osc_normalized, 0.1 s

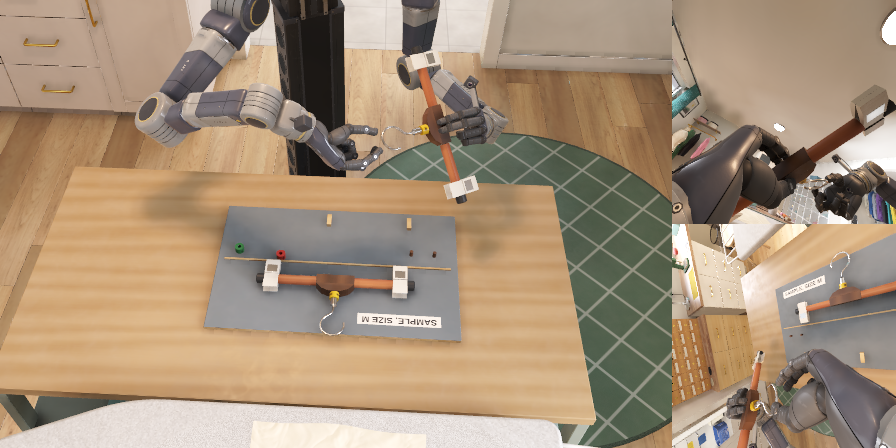R 477 -85 279, -9 99 -9, 51 -3 -86, 22, tips 15 29 124, 23 66 126, 6 66 125, -10 40 66, -22 39 60. L 463 70 259, 13 -98 14, -63 -19 -75, 16, tips 14 -30 124, 23 -61 125, 6 -61 124, -10 -43 55, -22 -42 50. Base. Camera 1444 -514 1266, -61 22 -76, 34 94 0

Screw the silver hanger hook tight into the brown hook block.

[-0.003, -0.003, 0.004, 0.022, -0.204, 0.022, 0.55, 0.000, 0.000, 0.000, 0.000, 0.000, 0.000, 0.000, 0.000, 0.000, 0.000, 0.000, 0.000, 0.000, 0.000, 0.000, -0.005, -0.002, 0.000, -0.019, 0.238, -0.017, 0.97, 0.000, 0.000, 0.000, 0.000, 0.000, 0.000, 0.000, 0.000, 0.000, 0.000, 0.000, 0.000, 0.000, 0.000, 0.000, 0.000, 0.000, 0.000]
